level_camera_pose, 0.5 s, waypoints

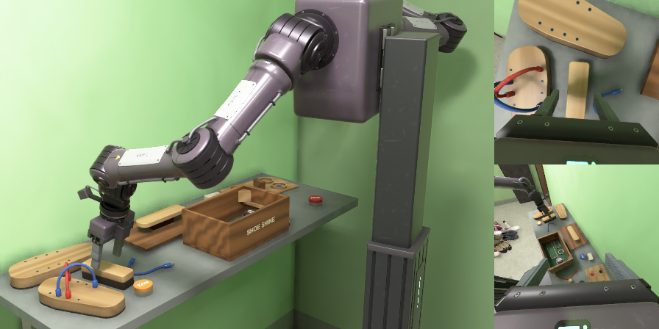R 122 240 1793, -69 67 -25, -43 -12 89, 110. L -344 663 1322, -23 96 12, 48 0 88, 67. Base. Camera 729, 0 31 95, 100 0 0
R531560698431567475457488589110 L414666580477596512548500588067 B500500500

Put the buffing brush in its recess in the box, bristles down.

R531560698431568475457488589110 L414671581477597513548500588032
